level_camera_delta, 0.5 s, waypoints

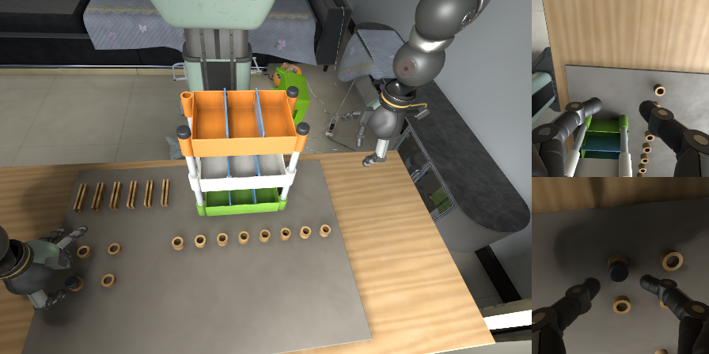R -377 627 144, -1 100 6, -12 -6 99, 41, tips 0 -30 145, 23 102 129, 0 28 146, -23 103 129. L 278 472 414, 0 100 0, 11 0 -99, 38, tips 0 29 145, 23 -103 129, 0 -27 147, -23 -102 129. Base. Camera 1458, 7 82 56, 100 -9 0

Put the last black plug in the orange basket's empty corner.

R500503500499500500501t500500500i500500500m500501500r500500500 L500500500500500500499t500500500i500501500m500500500r500500500 B500500500
